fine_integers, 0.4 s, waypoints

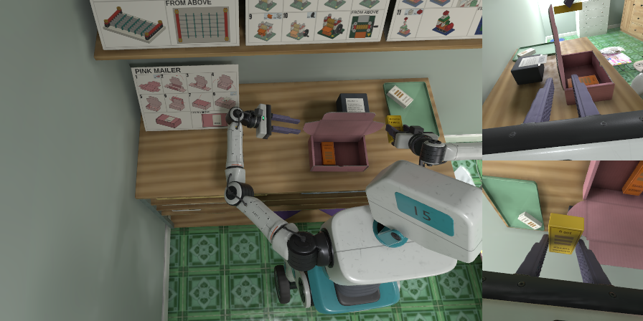R 448 -207 1052, 67 -9 -74, 14 99 0, 51. L 547 137 954, -13 -94 -30, -99 14 0, 34. Base. Camera -40 438 2203, 35 -5 -93, -13 -99 0
44806,-20683,105165,1721,23977,-632,5107,54687,13656,95440,13144,-15104,9604,3396,0,0,0

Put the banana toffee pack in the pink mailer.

42852,-13384,100898,1707,24037,-622,4021,54695,13669,95415,13145,-15123,9595,3396,0,-4,4
